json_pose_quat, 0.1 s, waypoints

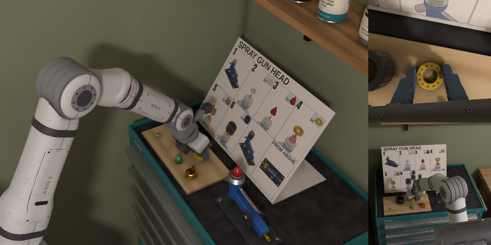R 650 30 24, 44 2 -90, 5 -100 0, 36. Camera -67 -661 980, 52 56 -65, 73 -68 1
{"arm": {"position": [0.650, 0.030, 0.024], "rotation": [0.004, -0.974, -0.025, -0.227], "gripper": 0.036}}

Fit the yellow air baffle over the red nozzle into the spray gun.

{"arm": {"position": [0.647, 0.019, 0.062], "rotation": [0.003, -0.973, -0.025, -0.227], "gripper": 0.032}}
